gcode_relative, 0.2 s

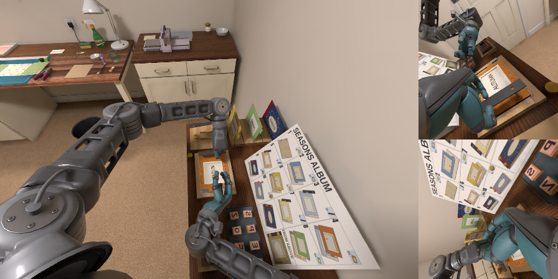R 400 201 123, 61 76 23, 66 -33 -67, 21, tips 14 29 124, 24 64 125, 6 65 125, -10 40 66. L 496 318 33, 0 -1 -100, 60 80 0, 9, tips 18 -30 107, 18 -62 108, 6 -45 63, -10 -43 56. Base. Head 48 55. Camera 209 54 686, 39 43 -82, 74 -67 0

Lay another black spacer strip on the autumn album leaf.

T1 G91 G1 X0.0 Y0.0 Z0.0 A0.0 B0.0 C0.0 S20.7
T2 G91 G1 X-0.2 Y0.1 Z-1.5 A0.3 B0.4 C0.0 S0.0
